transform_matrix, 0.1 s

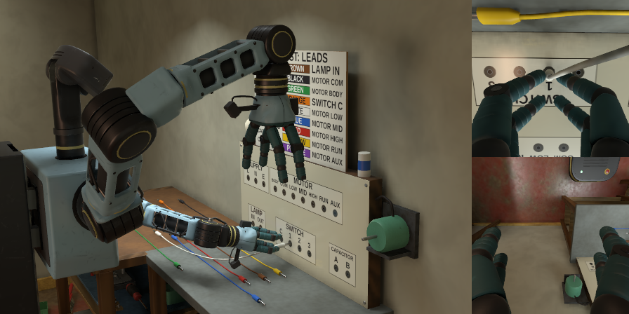R 320 -419 443, 0 0 -100, 0 100 0, 112, tips 19 -66 131, 19 66 131, -19 66 131, -19 -66 131. L 638 110 82, 96 0 -28, 0 100 0, 11, tips 18 14 131, 19 -13 131, -19 -14 131, -19 13 131. Base. Camera -242 -1355 691, 45 87 -20, 88 -47 -3
right matrix: -1.000 0.000 -0.002 0.320 0.000 1.000 0.002 -0.419 0.002 0.002 -1.000 0.443; gripper: 0.112; thumb: 0.019 -0.066 0.131; index: 0.019 0.066 0.131; middle: -0.019 0.066 0.131; ring: -0.019 -0.066 0.131
left matrix: -0.278 0.003 0.961 0.638 0.001 1.000 -0.003 0.110 -0.961 0.000 -0.278 0.082; gripper: 0.011; thumb: 0.018 0.014 0.131; index: 0.019 -0.013 0.131; middle: -0.019 -0.014 0.131; ring: -0.019 0.013 0.131
base: 0.000 0.000 0.000

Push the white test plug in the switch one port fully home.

right matrix: -1.000 0.000 -0.002 0.320 0.000 1.000 0.001 -0.420 0.002 0.001 -1.000 0.443
left matrix: -0.224 0.003 0.975 0.637 0.003 1.000 -0.003 0.109 -0.975 0.002 -0.224 0.083; gripper: 0.003; thumb: 0.018 0.010 0.131; index: 0.019 -0.008 0.131; middle: -0.019 -0.010 0.131; ring: -0.019 0.008 0.131
